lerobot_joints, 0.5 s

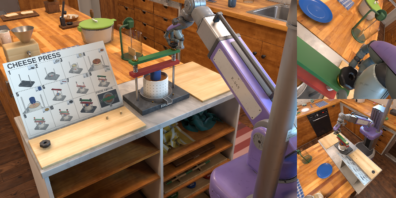R joints 3 120 88 4 -84 -7, 646 -6 230, -2 -1 -100, 100 7 -2, 23, tips 16 18 106, 17 77 105, 7 35 84, -8 30 75, -17 30 64. Torso joints 562. Camera -383 698 698, 76 -42 -50, -50 -87 -3
{"j1.pos": 3.3, "j2.pos": 120.3, "j3.pos": 87.5, "j4.pos": 4.1, "j5.pos": -84.5, "j6.pos": -6.6, "grip.pos": 25, "thumb_x.pos": 16.1, "thumb_y.pos": 18.3, "thumb_z.pos": 106.2, "index_x.pos": 16.9, "index_y.pos": 77.3, "index_z.pos": 105.3, "middle_x.pos": 6.7, "middle_y.pos": 35.1, "middle_z.pos": 84.3, "ring_x.pos": -8.2, "ring_y.pos": 30.2, "ring_z.pos": 75.0, "little_x.pos": -17.2, "little_y.pos": 30.5, "little_z.pos": 64.3, "t1.pos": 562.1}

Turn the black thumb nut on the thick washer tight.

{"j1.pos": 10.4, "j2.pos": 118.0, "j3.pos": 129.2, "j4.pos": 29.8, "j5.pos": -94.1, "j6.pos": -46.6, "grip.pos": 17, "thumb_x.pos": 17.1, "thumb_y.pos": 22.5, "thumb_z.pos": 104.7, "index_x.pos": 16.9, "index_y.pos": 72.3, "index_z.pos": 105.3, "middle_x.pos": 5.7, "middle_y.pos": 36.1, "middle_z.pos": 86.8, "ring_x.pos": -9.0, "ring_y.pos": 31.3, "ring_z.pos": 77.9, "little_x.pos": -18.2, "little_y.pos": 32.5, "little_z.pos": 70.8, "t1.pos": 562.1}
